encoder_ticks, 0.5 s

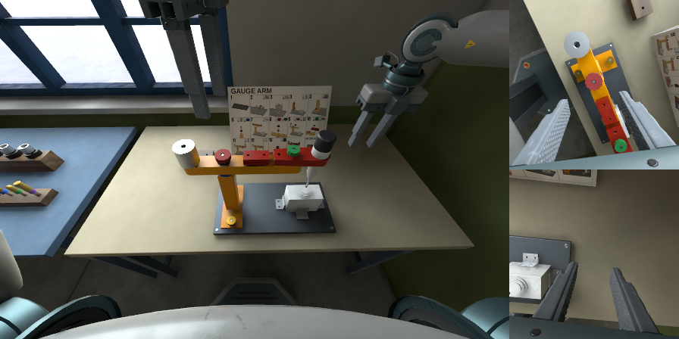R joints 127 55 -120 114 -71 83 54, 530 -329 219, 0 0 -100, -3 -100 0, 46. L joints 128 28 -85 110 129 -98 -15, 426 77 412, 0 0 -100, 98 -22 0, 70. Torso joints 653. Base. Head 0 50. Camera 132 -1 565, 64 0 -77, 0 -100 0
3490,2674,683,3340,1240,2995,2658,46,3501,2361,1083,3303,3521,934,1874,70,653,0,0,2048,2048,2616

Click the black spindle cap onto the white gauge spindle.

3490,2674,684,3340,1240,2995,2658,46,3508,2358,1087,3291,3528,923,1870,70,653,0,0,2048,2048,2616
